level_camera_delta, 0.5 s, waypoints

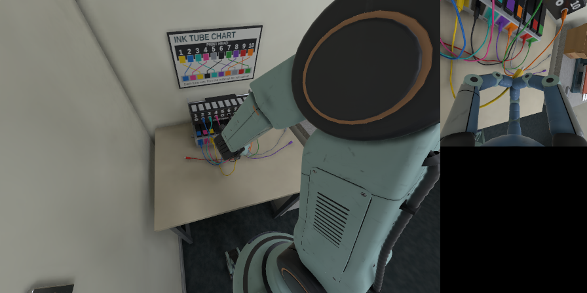R 98 534 433, 29 74 60, 94 -33 -4, 1, tips 0 -10 133, 4 3 130, -8 7 133. Base. Head -14 52. Camera 1556, 0 78 62, 100 0 0

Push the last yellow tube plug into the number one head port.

R330496591505437499499t500511493i489494491m514490488
